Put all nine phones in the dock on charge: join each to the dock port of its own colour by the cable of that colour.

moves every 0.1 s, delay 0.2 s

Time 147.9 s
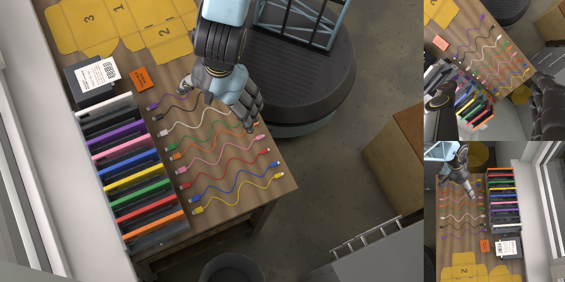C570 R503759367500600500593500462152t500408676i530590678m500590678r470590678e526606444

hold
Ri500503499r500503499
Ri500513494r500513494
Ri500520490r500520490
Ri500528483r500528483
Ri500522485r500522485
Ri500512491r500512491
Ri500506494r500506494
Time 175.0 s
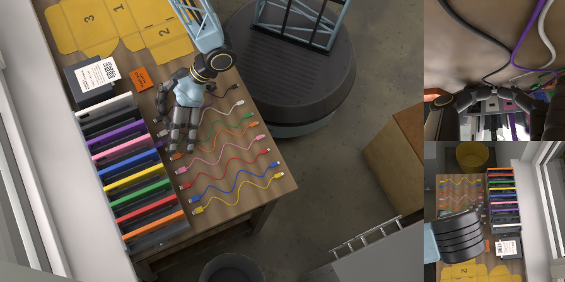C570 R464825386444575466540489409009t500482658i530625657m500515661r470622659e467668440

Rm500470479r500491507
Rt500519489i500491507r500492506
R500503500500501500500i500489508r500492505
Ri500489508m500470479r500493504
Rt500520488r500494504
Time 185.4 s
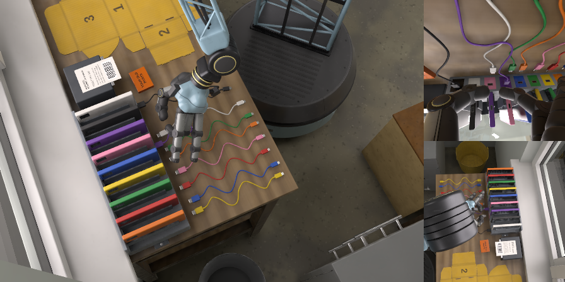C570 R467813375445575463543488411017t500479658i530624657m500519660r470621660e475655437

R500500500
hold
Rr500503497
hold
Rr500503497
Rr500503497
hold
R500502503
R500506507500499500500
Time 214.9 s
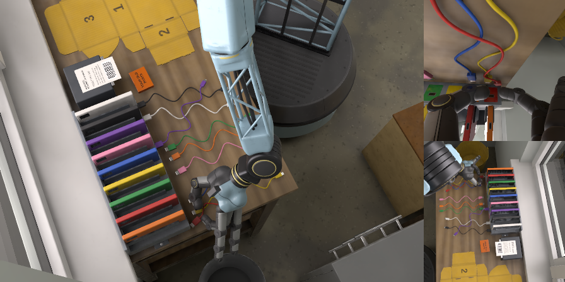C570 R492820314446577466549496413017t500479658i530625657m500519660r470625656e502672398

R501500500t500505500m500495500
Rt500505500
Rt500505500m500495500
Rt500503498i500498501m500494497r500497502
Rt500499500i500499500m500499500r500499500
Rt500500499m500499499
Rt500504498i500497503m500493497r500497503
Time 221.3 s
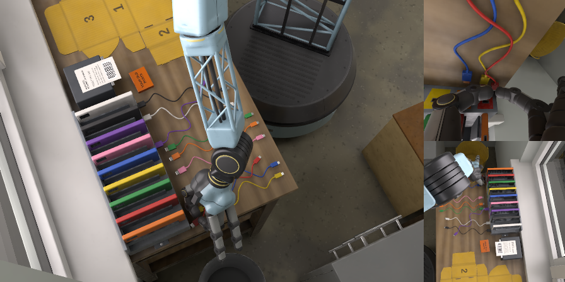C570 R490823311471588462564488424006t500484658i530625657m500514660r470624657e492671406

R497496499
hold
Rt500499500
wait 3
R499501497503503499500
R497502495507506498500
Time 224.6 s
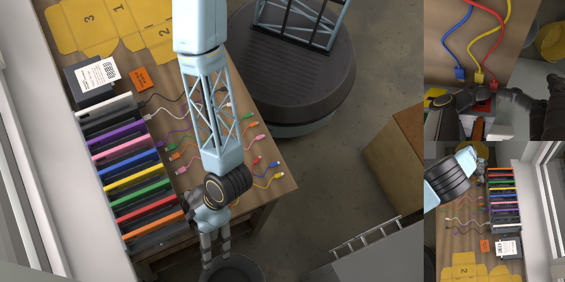C570 R488826308471594482552500414009t500482658i530609668m500514659r470609669e493680402

Ri500492505r500492505
R501498500t500505497i500493504r500494503
R504494502
R509492505
R515493508r500498501
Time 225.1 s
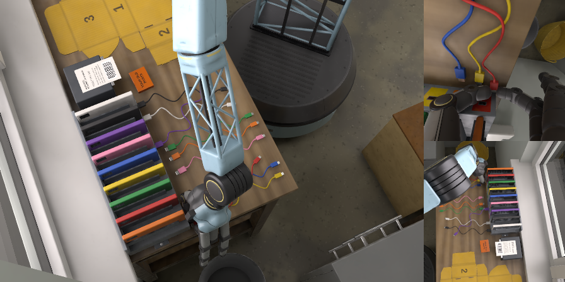C570 R488825308471594482552500414009t500482658i530598675m500514660r470598675e493680402

R518496509
R520500510
R517504509
R511508507
R506508504
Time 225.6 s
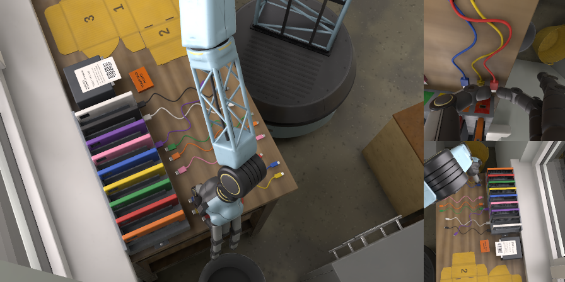C570 R496823312470594482552500414009t500482658i530597676m500514660r470596676e496675402

hold
hold
hold
hold
Ri500499500m500494497r500499500
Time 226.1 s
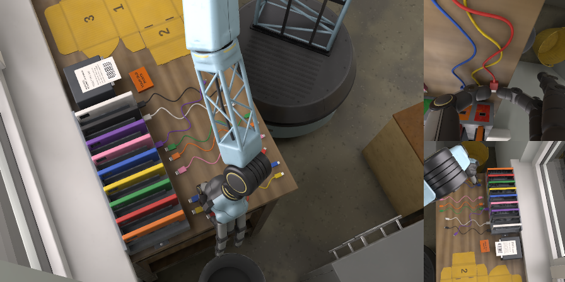C570 R499826314470594482552500414009t500482658i530597676m500514660r470596676e497675401

Rt500502499m500498499
Rt500499500i500501500m500501500r500501500
Ri500501500r500501500
Rt500498500m500501500
Rt500498500m500502500
Rt500496500m500503500
hold
Rt500498500i500506497m500503500r500506497
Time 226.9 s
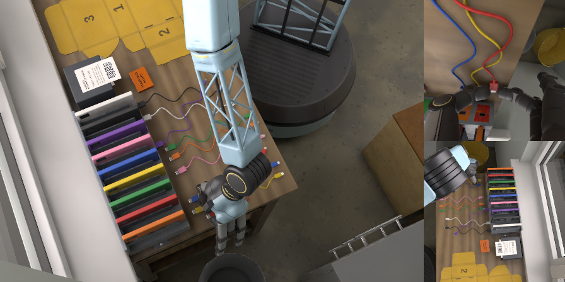C570 R499826314471594482552500414012t500480658i530597676m500515660r470596676e497675401

Rt500501500i500515491r500516491
Rt500501500i500520487m500501500r500521487
Ri500518487r500519487
Ri500513490
Ri500508493r500508493
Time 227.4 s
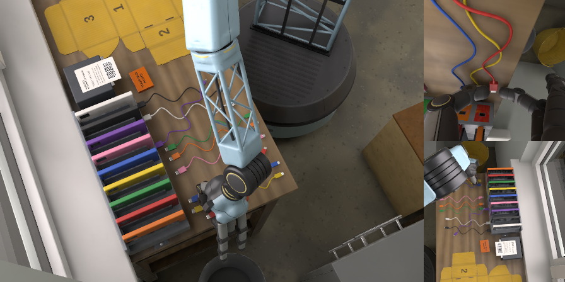C570 R499826314471594482552500414017t500479658i530613666m500519660r470613667e497675401

Ri500505496r500505495
hold
Rr500503498
hold
R500496500499500501500
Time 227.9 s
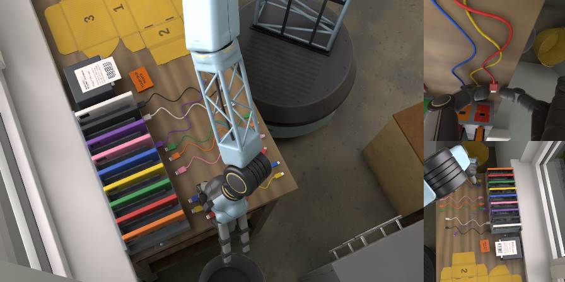C570 R499826314471594482552500414017t500479658i530625657m500519660r470624657e497675401

R500491500498500502500
R501487501495500505500
R501487502492501508500
R503487502489501509500
R503488502488501510500
R505491504488500510500
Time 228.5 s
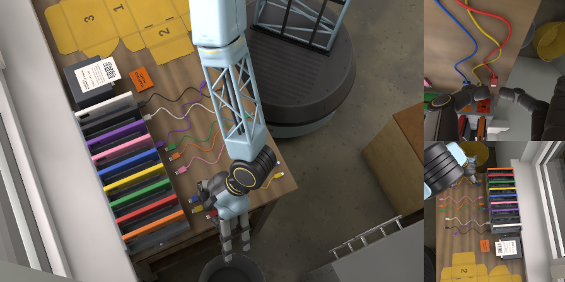C570 R499821314464590476551498414017t500479658i530624657m500519660r470625657e501670400

R506495505490500509500
R507501504492500507500
R505506503494501506500
R503509502496501504500
R502507500
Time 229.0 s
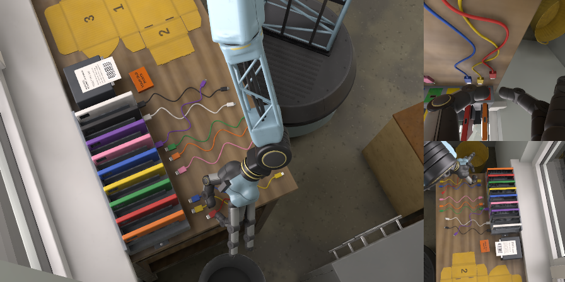C570 R501817315451578461552489415017t500479658i530624657m500519660r470625657e506666398

R501505500
hold
hold
hold
hold
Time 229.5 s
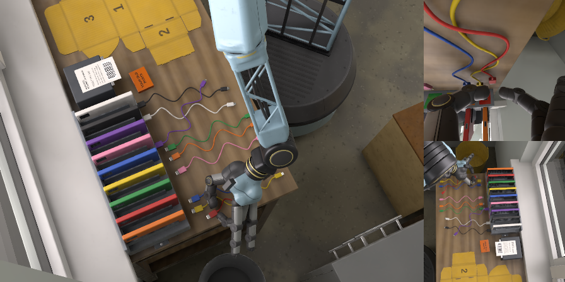C570 R502821315448575458551488415017t500479658i530624657m500519660r470625657e507670396

R499503500500499500500
R498507500
R498510500e492510501
R499509500e494510500
R499508500e497508499
R500507500e500505498
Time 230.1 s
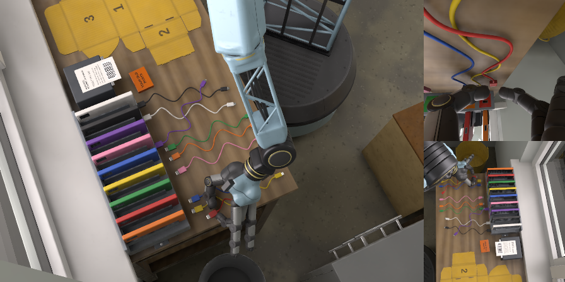C570 R501823315449575458552488415017t500479658i530624657m500519660r470625657e506672396

Re499504499
R500502501
hold
hold
R500502500499500499500t500501501m500498500
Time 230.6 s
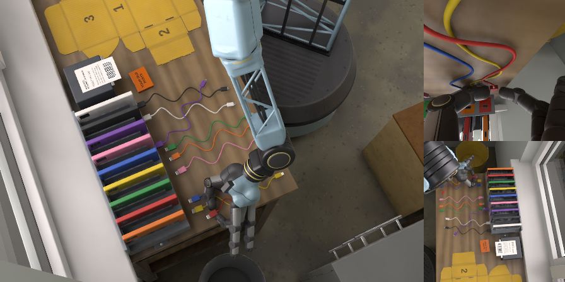C570 R501825316449575458552488415016t500480657i530624657m500519660r470625657e505675396

Rt500504501m500495500
hold
Rt500504501m500495500
Rt500499501m500499500
Rt500506497i500498501m500488494r500497502
Rt500513492i500495504m500478486r500494505
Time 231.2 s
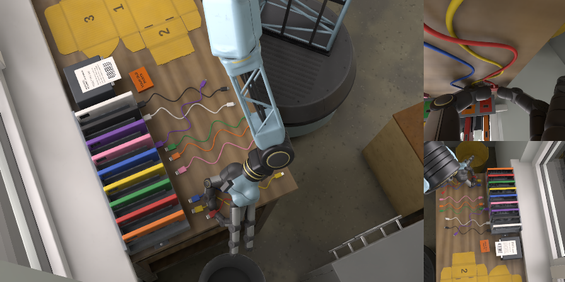C570 R501825316449575458552488415009t500482658i530624657m500515661r470625657e504675396

Rt500518489i500493506m500470479r500493506
Rt500519489i500492506r500492506
Ri500492506r500492506
Rt500519488i500492506m500470479r500492506
Ri500492505r500492505
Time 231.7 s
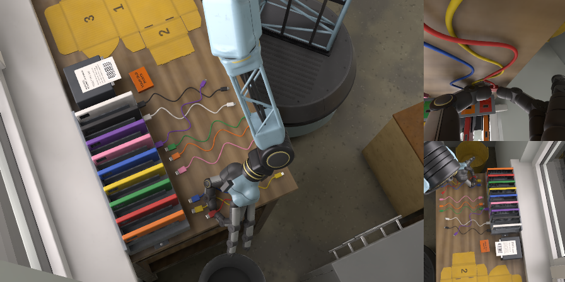C570 R501825316449575458552488415008t500483658i530616664m500514660r470616664e504675396

Ri500492505r500492505
Ri500492505r500492505
Ri500492505r500492505
Ri500509494r500509494
Ri500517488r500517488
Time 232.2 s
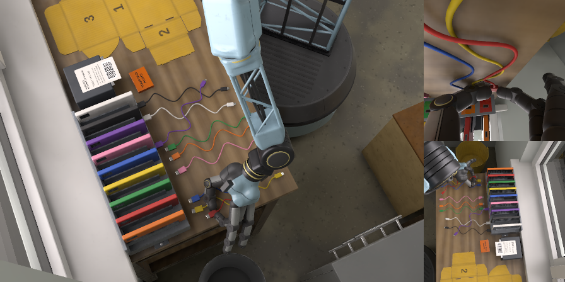C570 R501825316449575458552487415008t500483658i530605672m500514661r470605672e504675396

hold
Ri500515488r500515488
hold
hold
hold
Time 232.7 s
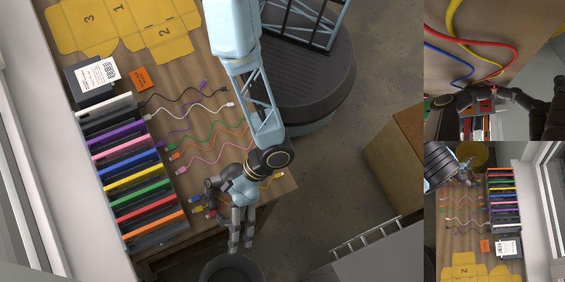C570 R501825316449575458552487415008t500483658i530622659m500514661r470622659e504675396

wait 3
R501495500500500500500
R501488502501501500500
R501479504504503501500
R500477506507506502500
R493485502508507502500
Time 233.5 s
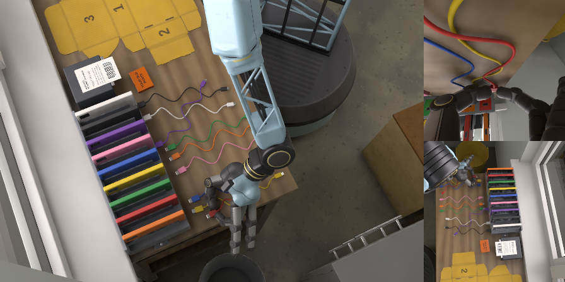C570 R501823316449575458552488415008t500483658i530626656m500514661r470626656e505672396

R484497498508507502500
R479503494506506502500
R482503493504504501500
R487502494
R490502496
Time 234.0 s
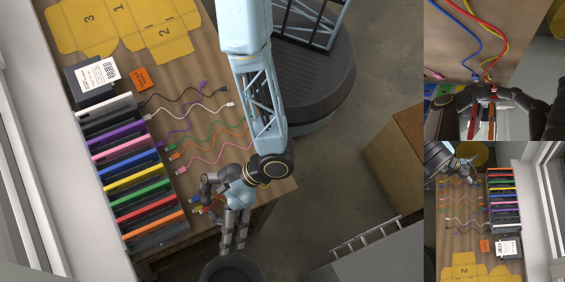C570 R496818317443578473543500410008t500483658i530626656m500514661r470626656e510668395

R494501498
R497500498
hold
hold
hold
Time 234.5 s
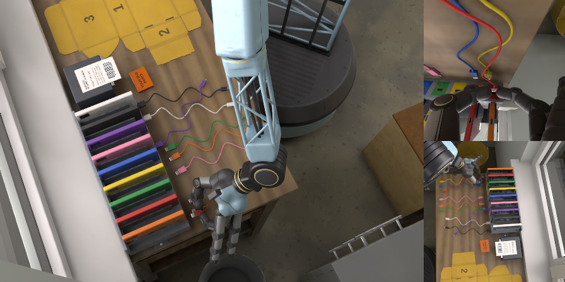C570 R491819314442578475541501409008t500483658i530626656m500514661r470626656e510670394

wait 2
R498498500
R497497499
R497497499
R498499499
hold
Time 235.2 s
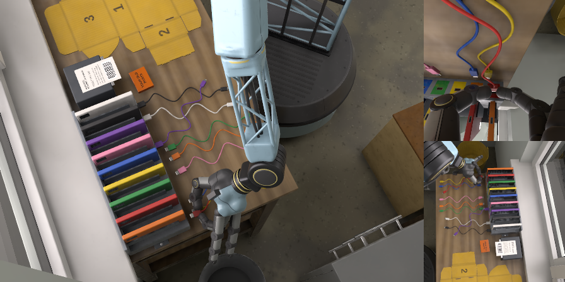C570 R491818314442578475541501409008t500483658i530626656m500514661r470626656e509670395

hold
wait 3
R499501500e497503501
R498502499
R497502499
R497500498
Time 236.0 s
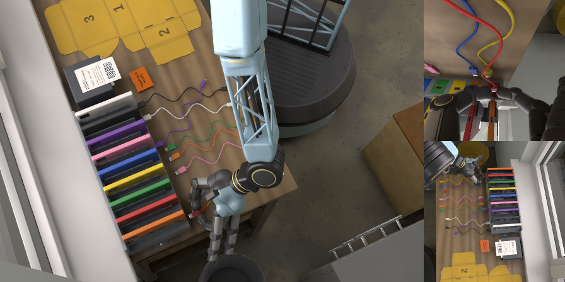C570 R490818314442578475541501409008t500483658i530626656m500514661r470626656e509670395

R497500499
R497501499
R497501499
R497500498
hold
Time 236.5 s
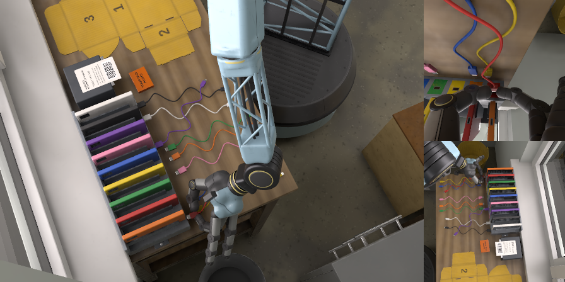C570 R489819313442578475541501409008t500483658i530626656m500514661r470626656e508671395

R497499499
R496500498
R496500498
R500500500
hold
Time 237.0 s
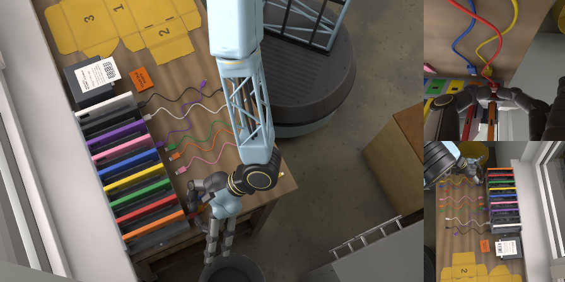C570 R488819313443578475541501409008t500482658i530626656m500514661r470626656e508671395

hold
hold
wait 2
R499499499
R498499499
R497499498499500500500
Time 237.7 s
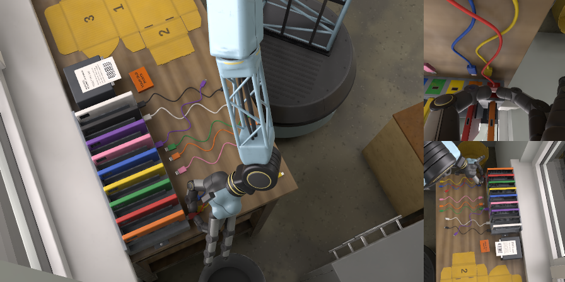C570 R488819313442578475541501409008t500482659i530626656m500514661r470626656e508671395

R496499498
hold
hold
R494500497
R492500496
R491500496
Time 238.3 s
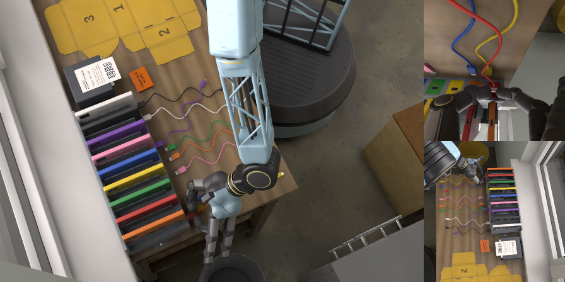C570 R488819313443578475541501409008t500482659i530626656m500514661r470626656e508671395

R490500496
hold
hold
hold
hold
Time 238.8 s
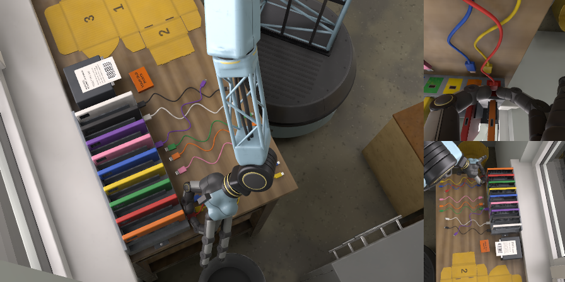C570 R485819312443578474541501409008t500482659i530626656m500514661r470626656e507672395

R499500500t500515491m500477485
Rt500505497m500491496
R500500501t500499500m500500501
Rm500501500
R503500503499498499500t500499500
R508501504499497499500t500498500m500502500
R512502506498496499500t500496500m500504500
R515503506498495499500t500496500m500505500
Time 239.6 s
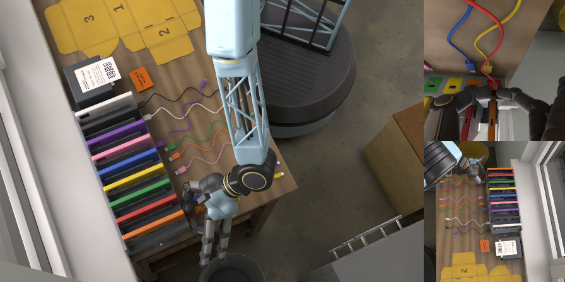C570 R485819312443578473542500409009t500482659i530626656m500514661r470626656e507671396

R512504506498495499500t500498500
R508504504498496499500i500499501m500502499r500499501
R504503501t500501499m500500499
hold
hold
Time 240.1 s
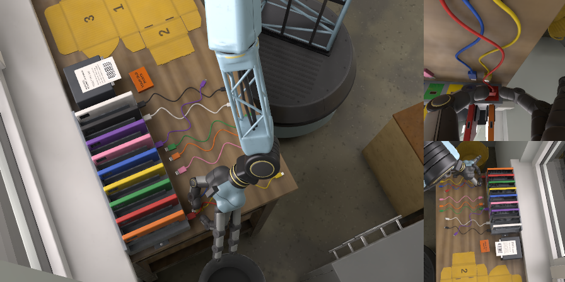C570 R491820314447578467549496413018t500478658i530626656m500519661r470626656e506670397

hold
Rt500502500m500498500
Rt500505500m500495500
hold
Rt500504500m500495500
Rt500500499m500498499
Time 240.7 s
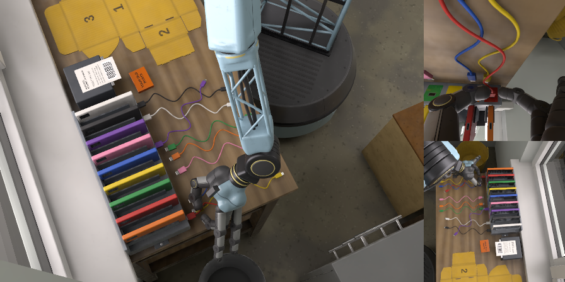C570 R492820314447578466549496413012t500481658i530625657m500516660r470625657e506670397

Rt500504497i500495504m500491495r500495504
Rt500502500i500499500m500499500r500500501
Rt500502499i500499501m500497499r500499501
Rt500505498i500495504m500493497r500495504
Rt500501501i500502499m500502502r500502499
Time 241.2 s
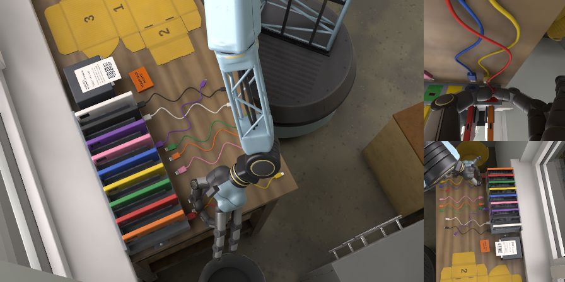C570 R492820314447578466549496413002t500485657i530622659m500510658r470623658e506670397

hold
Rt500499502
R500500500m500503501
R498500499
R496500499
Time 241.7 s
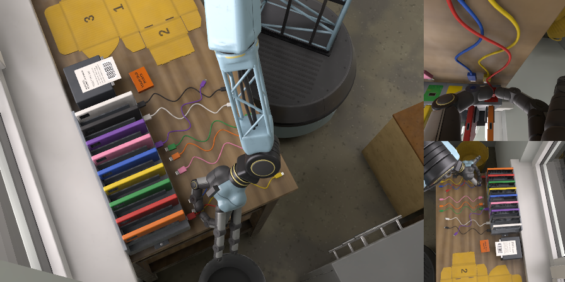C570 R492820314447578466549496413003t500485658i530625657m500511660r470625657e506670397

R495500498
R496500498
R495500498
R494500497
R493500497
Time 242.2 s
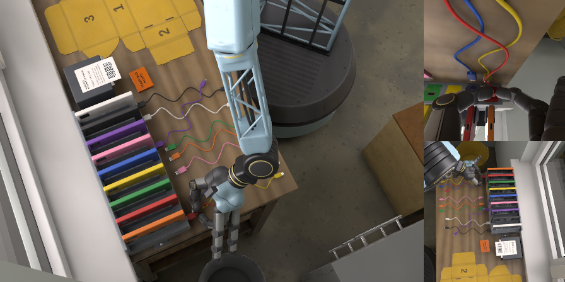C570 R491820314447578466549496413004t500485658i530625657m500513660r470625657e506670397

R492499496
R491499496
R491500495
hold
hold
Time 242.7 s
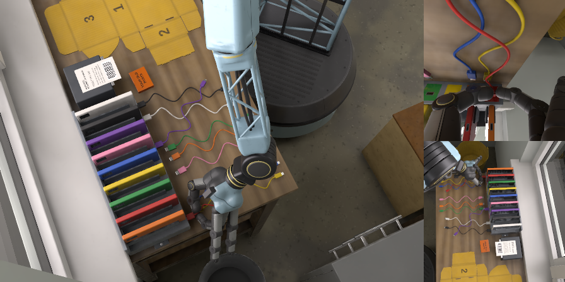C570 R490821314447578466549496413003t500486656i530625657m500513660r470625657e506670397

R496500498500500500500t500495504m500502500
R500500500501500500500t500490505m500506500e498501501
R500500501t500489505
Rt500489504
Rt500491503
Rt500500499
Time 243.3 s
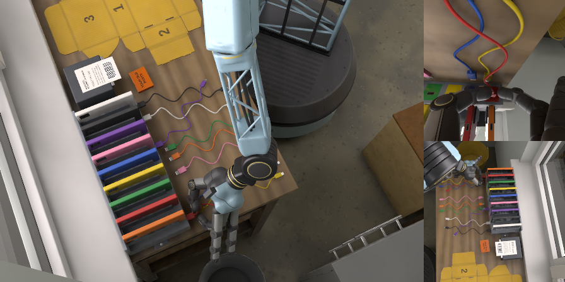C570 R490821314447578467549497413012t500482658i530625657m500517660r470625657e505670397

Rt500503498
R501500499
R500499500
R501494504
R501489511t500501499
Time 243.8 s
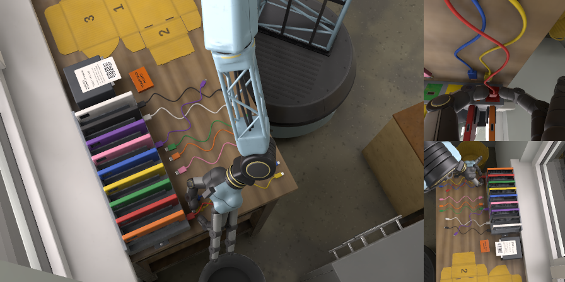C570 R489821314447578467549497413018t500478659i530625657m500518660r470625657e505670397

R498485523499502500500
R493484535498505500500
R488485544497508500500e487479520
R486488548496510500500e485482521
R484492549496511500500e485486520
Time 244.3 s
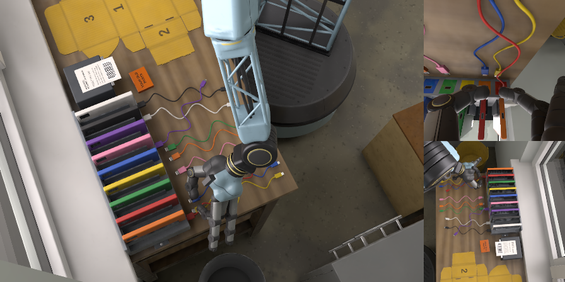C570 R489815322446578468546495412016t500479658i530625657m500519660r470625657e504663401

R484494546496511500500e486489519
R485496542497510500500e487492516
R487499537498507500500e488495514
R489503530499504501500e489499510
R491507523500502500500e491503507
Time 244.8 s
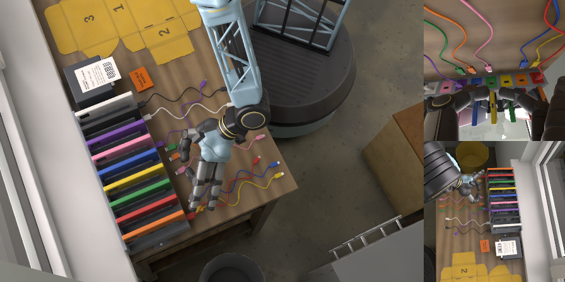C570 R481811346441576472530488405016t500479658i530625657m500519660r470625657e496656412

R493508513e494505503
R496508507e496506500
R498505502e498505499
Re500502499
hold
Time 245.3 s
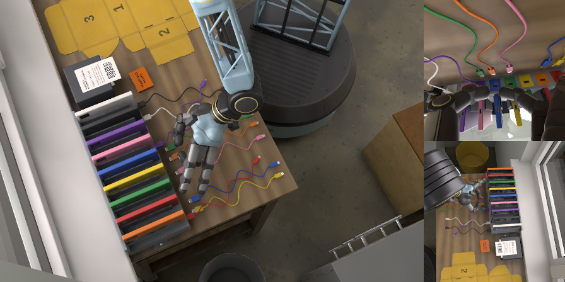C570 R477814357440575473526487404016t500479658i530625657m500519660r470625657e492657415

hold
hold
R500502501
R500506501500499501500
R501511501500496501500
R501516501500495501500
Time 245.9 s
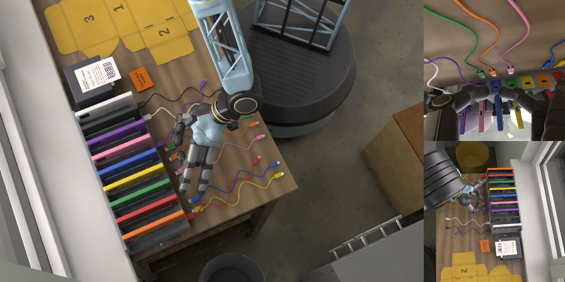C570 R476815357440575473526487404016t500479658i530625657m500519660r470625657e492657415

R501518502e492517497
R501518501500499500500e492517497
R501514501
R500508501
R500504500
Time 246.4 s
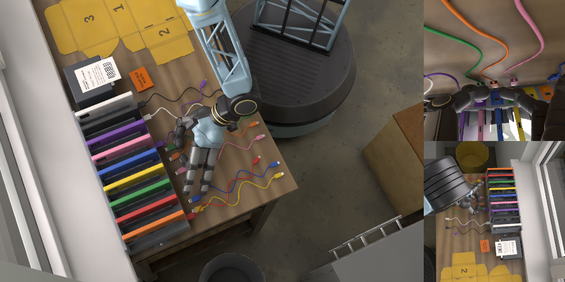C570 R477823357440575471531488406016t500479658i530625657m500519660r470625657e489664413

R499503500
R497502498
R495501497
R495502498
R498503500t500500501
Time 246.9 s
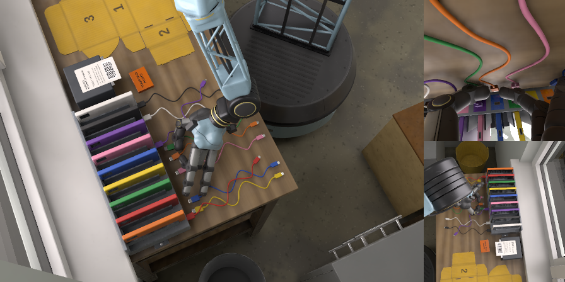C570 R476825357440575471531488406016t500479657i530625657m500519660r470625657e488667412

hold
Ri500499500
hold
Rt500499501i500500499
Ri500503497
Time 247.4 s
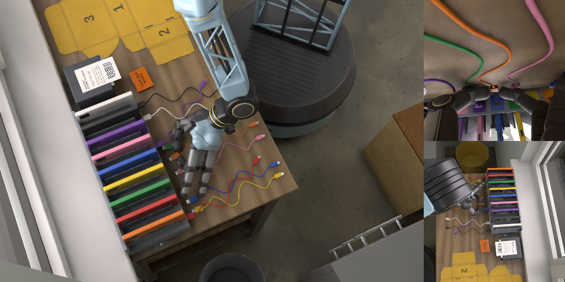C570 R475825357440575470531488406015t500480657i530624657m500519660r470625657e488667412

Rt500499501i500504495
Ri500504495
Ri500504495
Ri500502497m500499500
Rt500503501i500502498m500495500
Rt500504501i500501499
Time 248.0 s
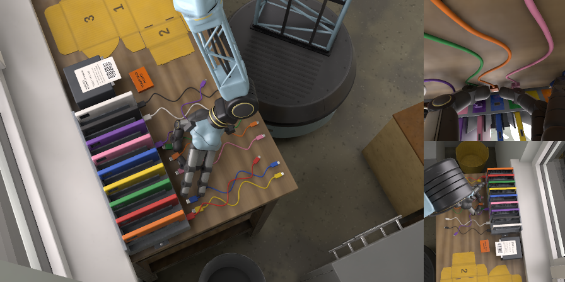C570 R475825357440575470531488406015t500480658i530623658m500519660r470625657e488667412

Rt500504500m500495500
Rt500500499m500498499
Rt500507495i500499501m500486492r500497503
Rt500514491i500496504m500476484r500493506
Rt500519489i500492507m500471479r500493506
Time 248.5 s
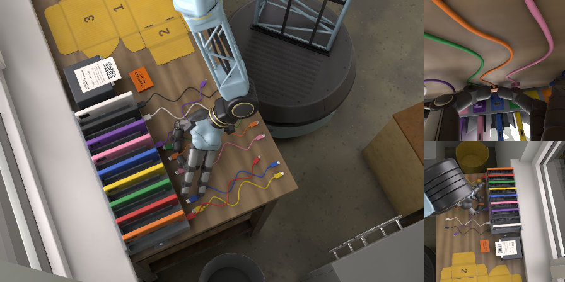C570 R475825357440575470531487406010t500482658i530623658m500515661r470625657e488667413

Ri500490508r500492506
Rt500519488m500471479r500492506
Ri500491507m500470479r500492506
Rt500520487r500492505
Rr500492505
